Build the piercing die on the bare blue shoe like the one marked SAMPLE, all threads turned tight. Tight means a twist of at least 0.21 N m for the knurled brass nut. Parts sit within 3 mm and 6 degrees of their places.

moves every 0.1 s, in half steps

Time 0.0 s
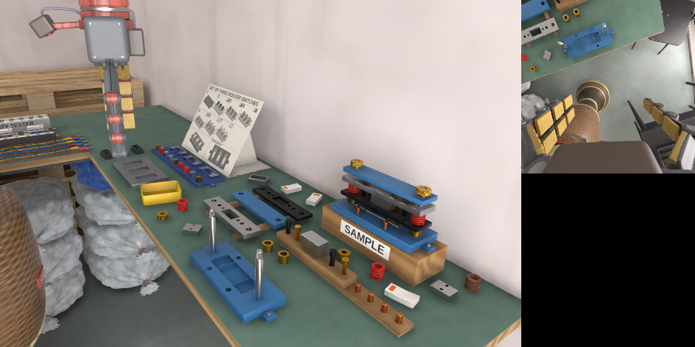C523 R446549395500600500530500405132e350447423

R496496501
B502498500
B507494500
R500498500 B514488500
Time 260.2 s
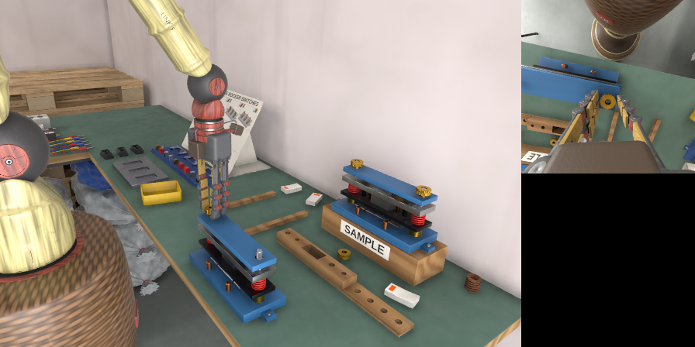C523 R471606454500600499425500566039e416456416

hold
R499496496500450500500
R499496496500402500500
R499496496500374500500
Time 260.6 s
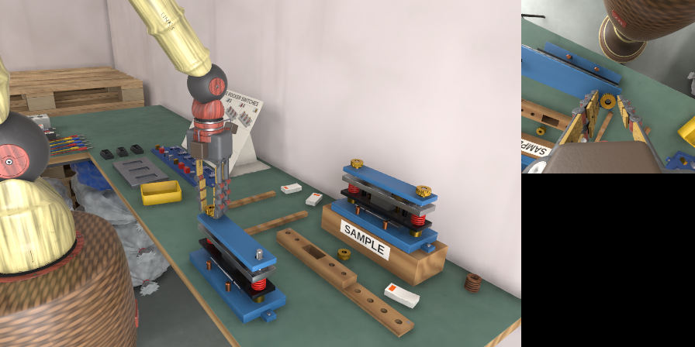C523 R471606454500600499408500539039e416456415

R498498499500372500500
R498498499500372500500
R498498499500372500500
R499496496500372500500
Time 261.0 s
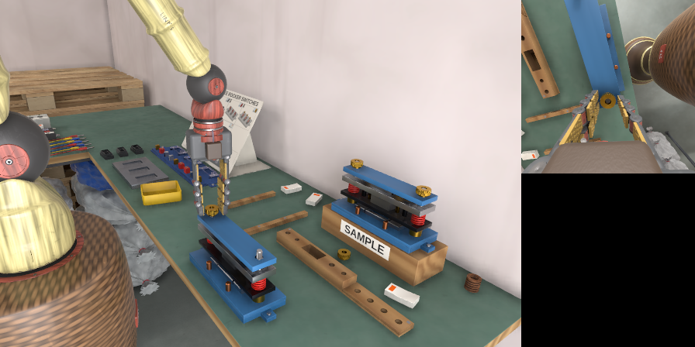C523 R471606454500600500412500453039e416456415

R499496496500372500500
R499496496500372500500
R499498498500372500500
R499498498500372500500
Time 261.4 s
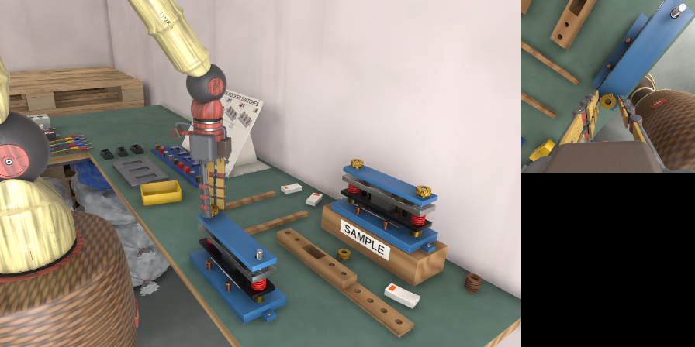C523 R471606454500600500482500402039e416456415

R499498498500372500500
R497496497500372500500
R497496497500372500500
R497498497500370500500
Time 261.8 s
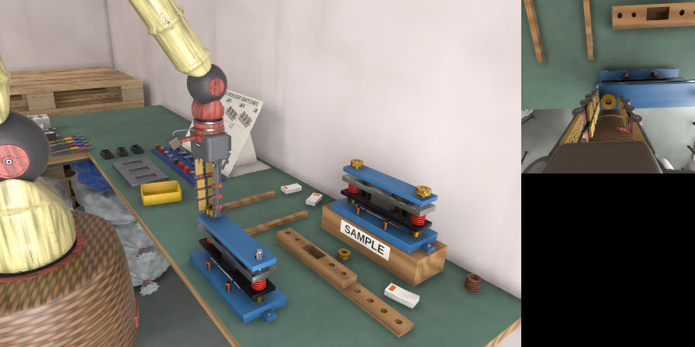C523 R471606454500600501565501424039e416456415

R499498498500370500500
R499498498500372500500
R499496498499372498500
R497496497499372498500
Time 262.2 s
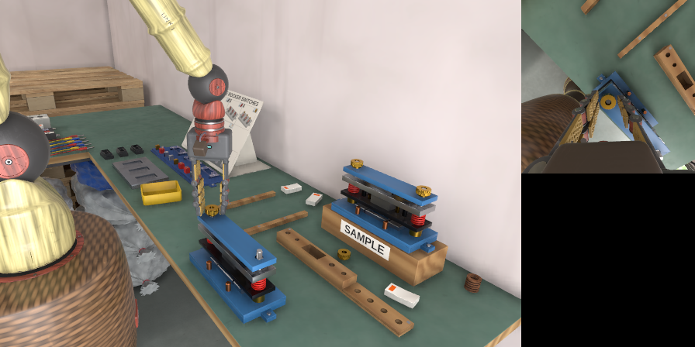C523 R471606454499600500600501504039e417456415

R497496497500372500500
R499498496500372500500
R499498498500372500500
R499498498500372500500
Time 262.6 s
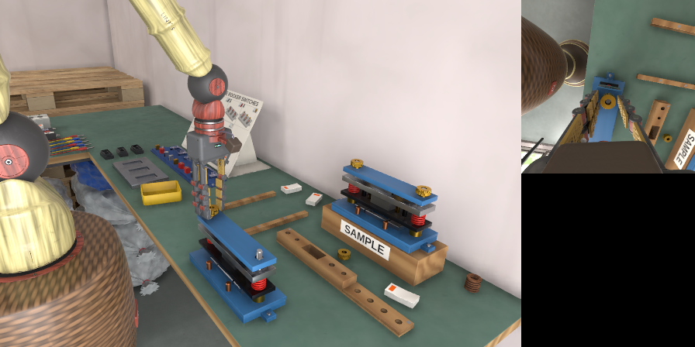C523 R471606454499600500559500581039e417456416

R498496499500372500480
R497496497499372498500
R497496497499380498500
R499498496500422500500
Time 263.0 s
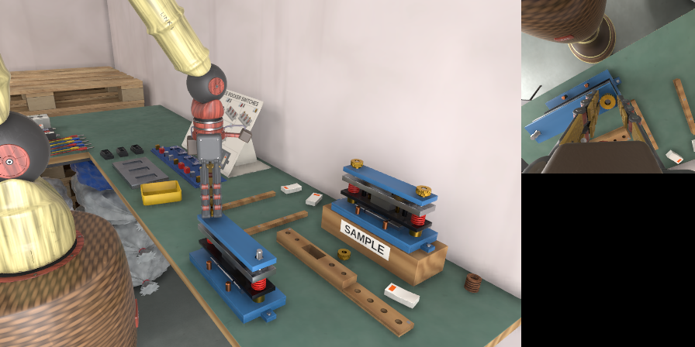C523 R471606454500600499476501597034e416456415

R499498498500468500500
hold
hold
hold
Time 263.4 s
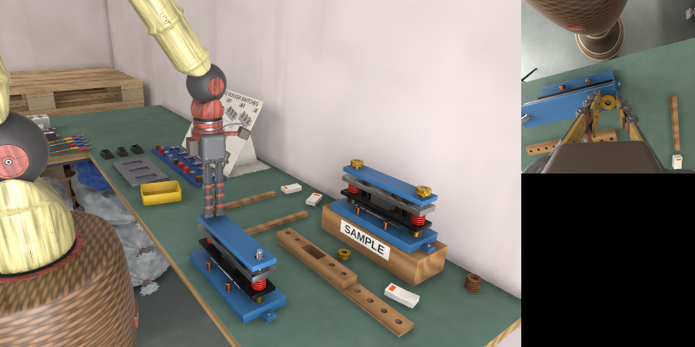C523 R471606454500600499462501592030e417456416

hold
R500498500502550499500
R500498500502600499500
R499498498502628499500
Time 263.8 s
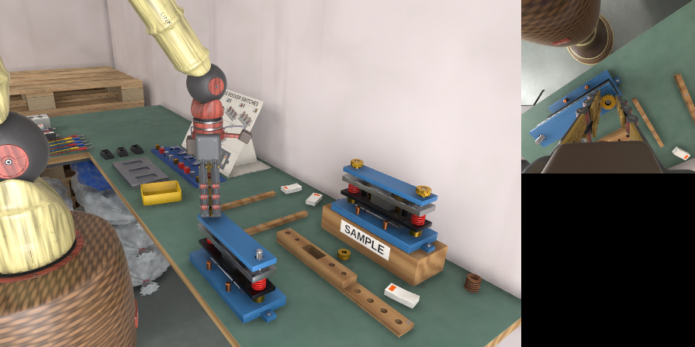C523 R471606454500600499503501600030e417456416

R499498498502630499500
R499498498502630499500
R499498498502630499500
R499498496502628499500
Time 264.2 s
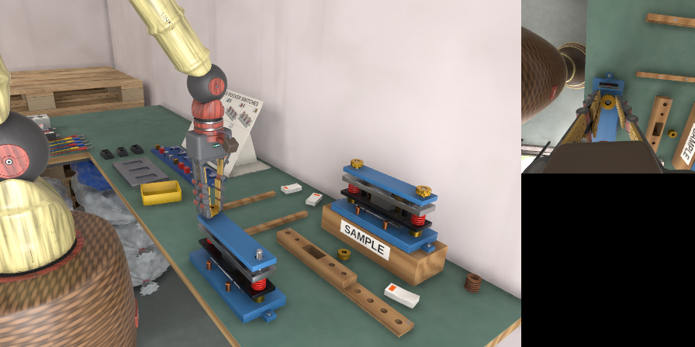C523 R471606454500600499581500559030e417456416

R499498496502628499500
R499498496502628499500
R499498496500628500500
R497498497500628500500
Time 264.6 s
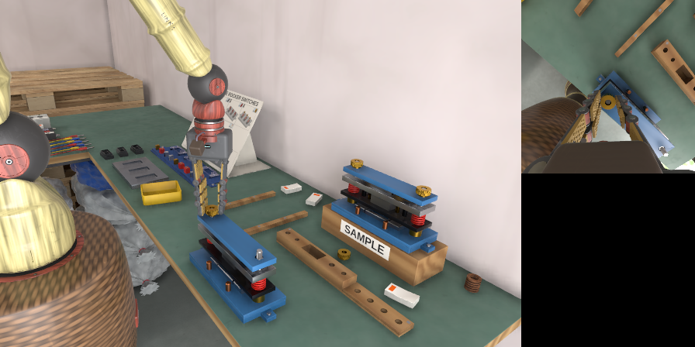C523 R471606454500600500597500474030e417456416

R497498497502628499500
R497498497502630499500
R497498497500630500500
R495498497501628502500
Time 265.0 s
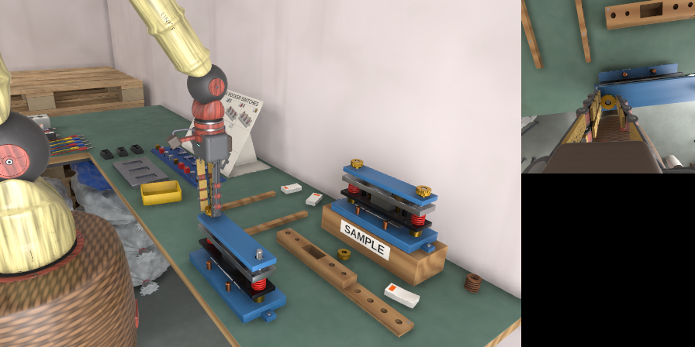C523 R471606454500600500540500408030e417456415

R495498497502628501500
R495498497502628499500
R496498499502628499500
R496498499502628501500
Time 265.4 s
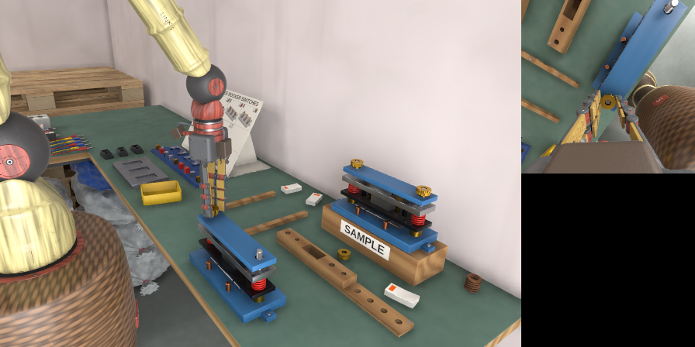C523 R471606454501600500453500412030e416456415

R496498499502628501500
R496498499502628501500
R496498501502628499500
R496498501502628499500
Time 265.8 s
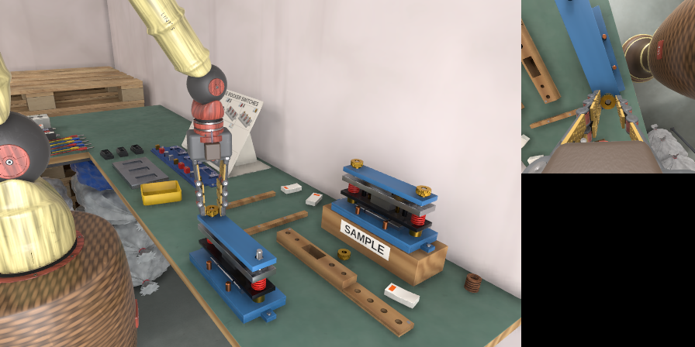C523 R471607454500600499402500481030e417456416

R498498501502628499510
R498498501502628499509
R498498501502620499500
R498498501502580499500
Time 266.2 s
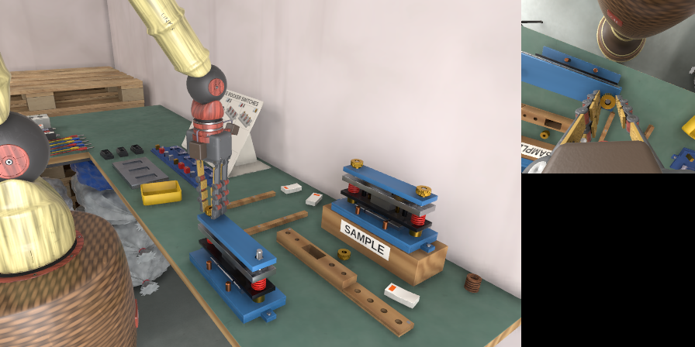C523 R471607454500600499421500561034e417456416

hold
hold
hold
R499496496500500500500
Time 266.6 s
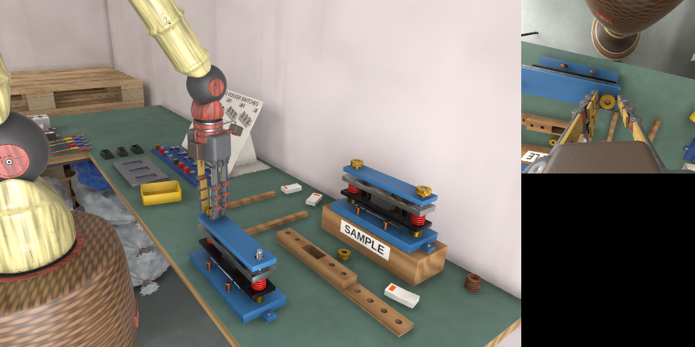C523 R471607454500600500425500566039e417456416

hold
hold
hold
R499498498500450500500
R499498498500400500500
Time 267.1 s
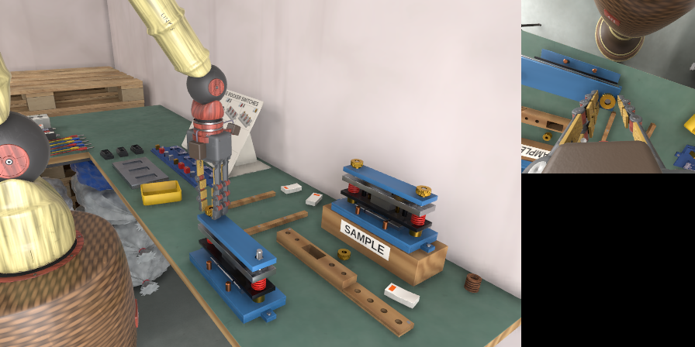C523 R471607454500600499413500549039e417456416

R499496498500374500500
R499496496500372500500
R499496496500372500500
R499498496500372500500
